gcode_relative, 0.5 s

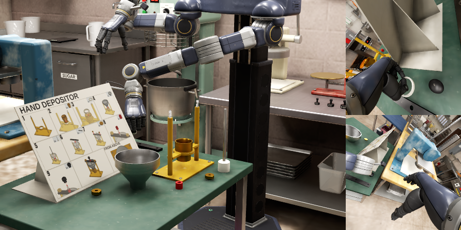R 483 -240 1124, 0 0 -100, 100 0 0, 96, tips 15 -12 123, 21 106 124, 4 106 125, -13 107 122, -28 104 102. L 620 0 843, 0 1 -100, -65 -76 -1, 0, tips 18 -37 106, 19 -52 108, 7 -45 65, -10 -41 58, -22 -41 53. Base. Camera 1849 1377 1419, -70 -66 -26, -69 73 0

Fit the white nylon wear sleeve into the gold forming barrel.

T2 G91 G1 X-1.5 Y60.6 Z67.7 A0.1 B-0.3 C10.2 S0.0
